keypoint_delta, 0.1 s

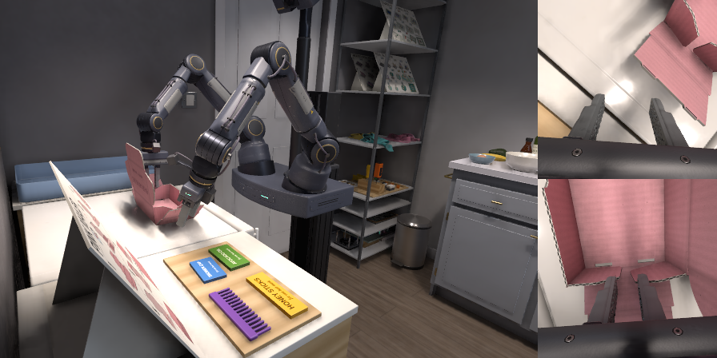R -409 355 1129, 1 100 -8, -81 -4 -59, 22. L -208 349 827, -36 91 20, 25 -11 96, 50. Base. Camera 1271, 1 27 96, 100 -5 0

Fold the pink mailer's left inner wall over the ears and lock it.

R503512497494499496509500507 L499512501 B500500500
